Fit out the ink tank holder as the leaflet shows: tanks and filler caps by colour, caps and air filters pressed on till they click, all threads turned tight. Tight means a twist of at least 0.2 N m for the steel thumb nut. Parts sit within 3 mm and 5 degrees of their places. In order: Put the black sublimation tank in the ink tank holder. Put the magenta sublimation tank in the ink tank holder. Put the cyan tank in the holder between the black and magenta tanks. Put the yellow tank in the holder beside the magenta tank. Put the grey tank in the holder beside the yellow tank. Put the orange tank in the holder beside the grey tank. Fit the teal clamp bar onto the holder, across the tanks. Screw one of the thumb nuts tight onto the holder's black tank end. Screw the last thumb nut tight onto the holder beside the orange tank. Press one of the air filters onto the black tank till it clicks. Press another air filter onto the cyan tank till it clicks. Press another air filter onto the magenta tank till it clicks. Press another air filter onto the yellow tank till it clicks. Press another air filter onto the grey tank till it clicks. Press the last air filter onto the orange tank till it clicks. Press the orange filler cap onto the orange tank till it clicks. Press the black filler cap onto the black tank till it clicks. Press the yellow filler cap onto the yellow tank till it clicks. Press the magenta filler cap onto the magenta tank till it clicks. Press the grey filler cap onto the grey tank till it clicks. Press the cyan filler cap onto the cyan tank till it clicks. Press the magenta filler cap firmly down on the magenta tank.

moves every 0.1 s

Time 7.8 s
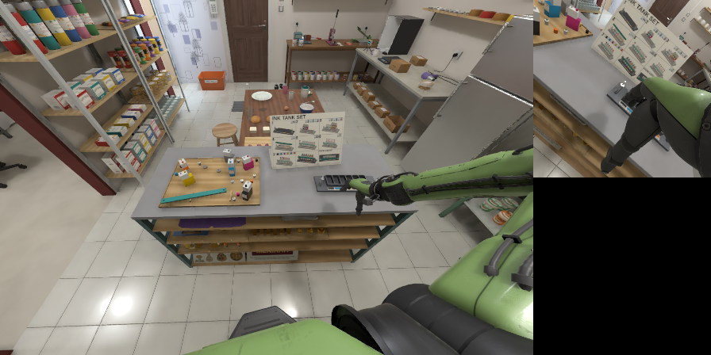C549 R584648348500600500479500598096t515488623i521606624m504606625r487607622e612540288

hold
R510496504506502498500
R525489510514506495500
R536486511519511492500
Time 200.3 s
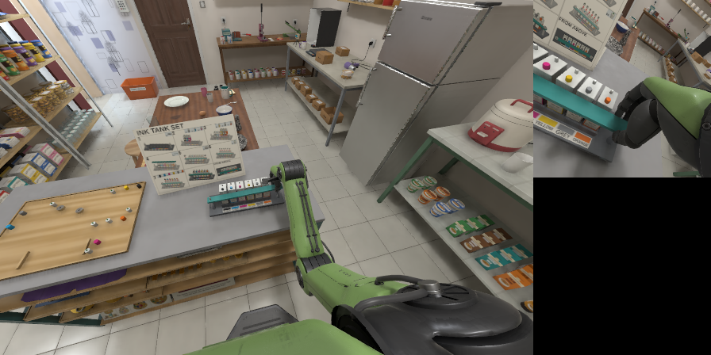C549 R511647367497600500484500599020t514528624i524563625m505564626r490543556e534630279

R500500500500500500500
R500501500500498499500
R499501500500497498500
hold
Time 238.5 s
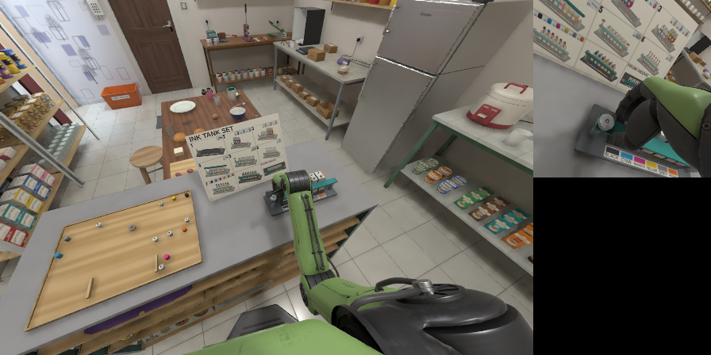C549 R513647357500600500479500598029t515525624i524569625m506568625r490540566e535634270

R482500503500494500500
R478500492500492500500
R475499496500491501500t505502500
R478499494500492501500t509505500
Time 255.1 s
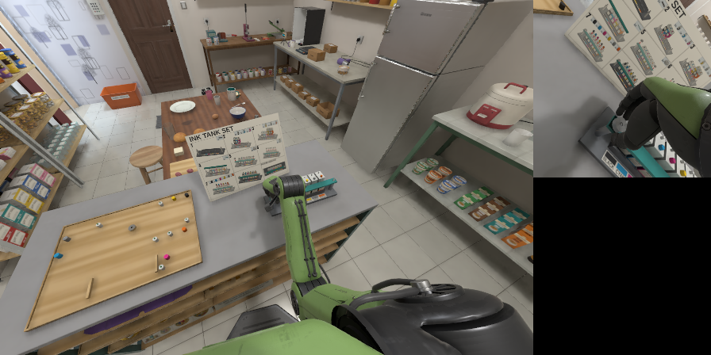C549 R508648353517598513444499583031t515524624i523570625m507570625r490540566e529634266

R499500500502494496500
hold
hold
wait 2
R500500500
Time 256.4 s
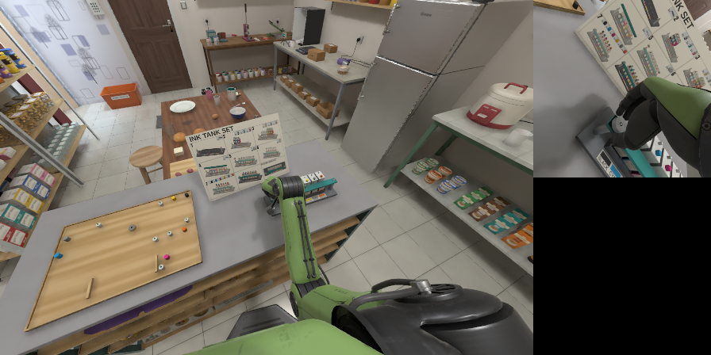C549 R508648353520597515439500579031t515524624i523570625m507570625r490540566e529634265

R498499500t500505500i501496500m500495500
hold
Rt500505500i500495500m500495500
Rt501500500i500498500m500495500
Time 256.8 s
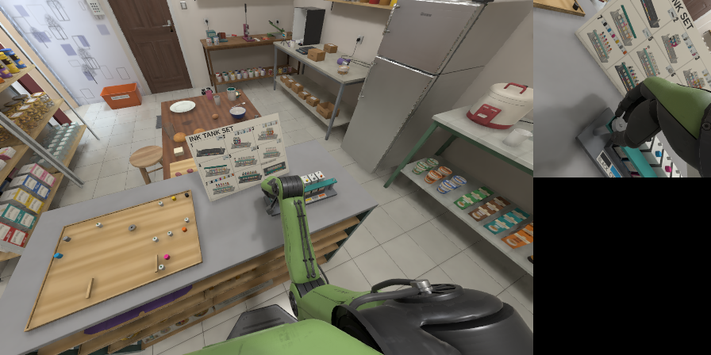C549 R508648353519597515439500579023t515527625i524566626m507564625r490540566e528634265

R500500500t500499500i499500500m500495500
Ri500501500m500494500
Rt501509498i500496499m499497498
Rt502523493i499489497m499491495r500500497
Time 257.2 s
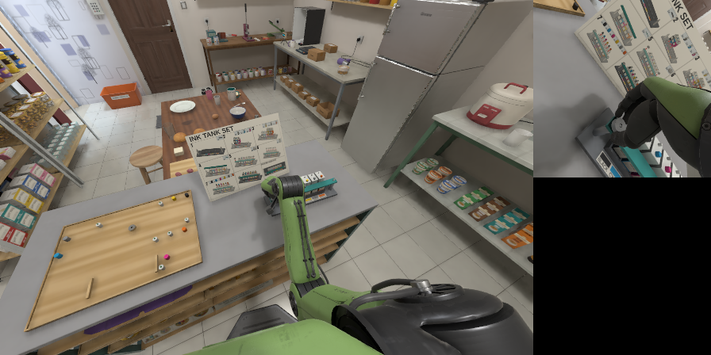C549 R508648353519597515439500579022t515526625i524566625m507561626r490540566e528634265

Rt503532488i498485495m499486493
Rt503533486i498486495m499484492r500500497
R500500501498504502500t503535485i498484494m499482491r500500497
R501500501495511507500t504538482i497482493m499481490r500500497
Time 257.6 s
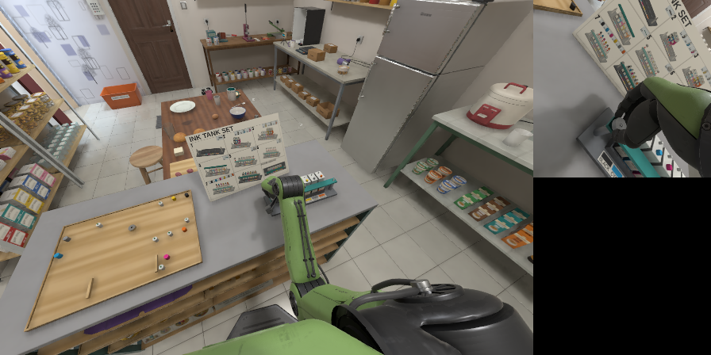C549 R508648353517598513443500582018t515529624i524563625m506561625r490540562e528634266

R501500502494516510500t504540480i497481492m499480489r500500497
R502500502494518511500t504537483i497483493m499481490r500501497
R503500502495518511500t506538482
R502500501495518511500t507540480i498484494m495479489r500501497
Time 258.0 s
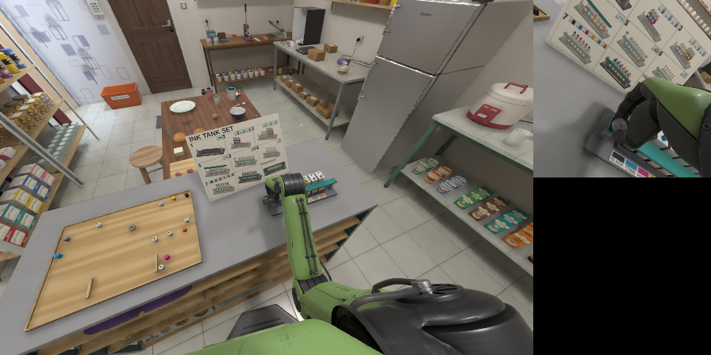C549 R508648353503600502466499594016t512529624i523560624m511562625r490541558e530634267

R503500501496518511500i498486495r500501498
R503500501497519512500t510540480m494478488
R504501501498519512500
R505501501499519512500t514540480m495476487r500501499
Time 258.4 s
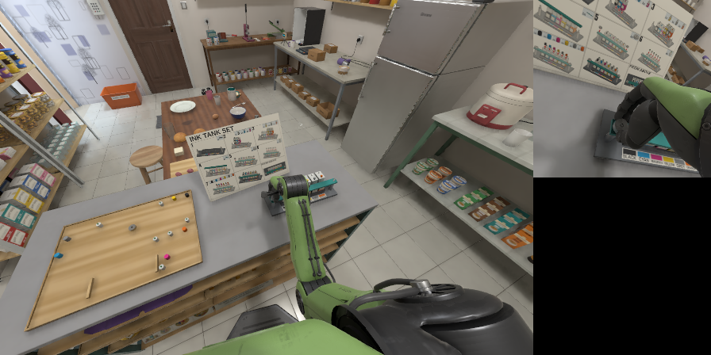C549 R508648353486599500492499600015t508531623i523559624m510563625r490542557e533634267

R505501500499518512500
R505501500500518513500
R507502501500515510500t519539481m499474487
R507503501499508505500t521539481i498491496m499473486
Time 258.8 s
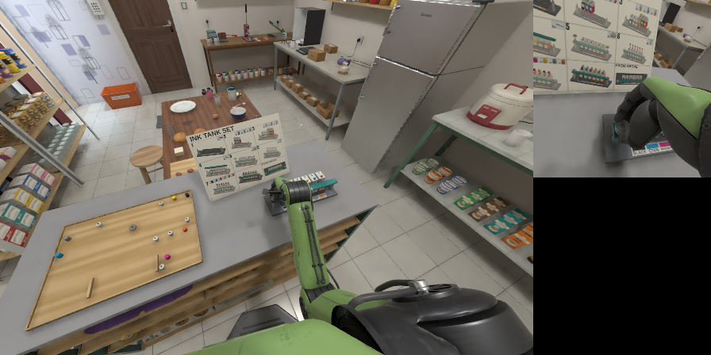C549 R508648353471596505512498599014t504531622i523555623m505566627r490543556e535636263

R506503501t523539480m499471484
Ri499495498m499470483
hold
Rt512521493i499497499m498484493
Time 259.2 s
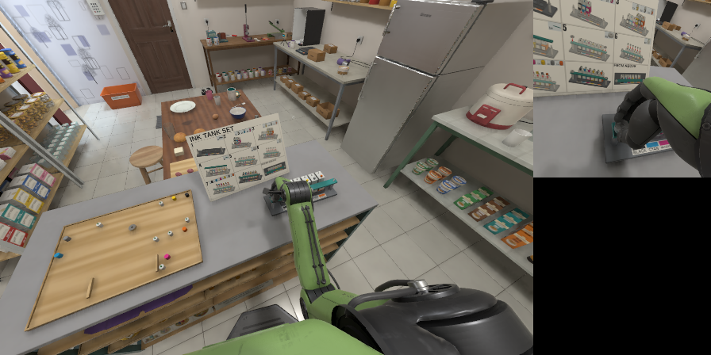C549 R508647353470595506514499599014t507531623i523555622m507566627r490543556e535636263

Rt499500500i500500501m501499500
R504504502t500499500i500502500m501501500
Rt500498500i500503500m501503500
R504504501t501498499i500506500m501505499
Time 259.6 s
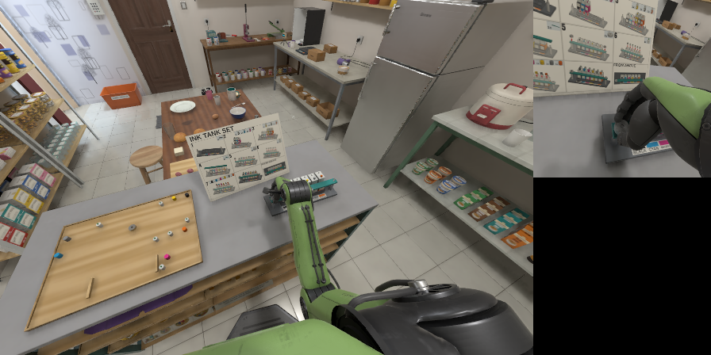C549 R508647353470595505515499599018t505528623i523554621m508567627r490543556e535636263

Rt503494500i501512502m500506499r500499502
Rt507494501i501517504m499503499r500499505
Rt507496501i501519504m498501499r500499506
R500492500500500500500t506498501i500510502m498500499r500499506
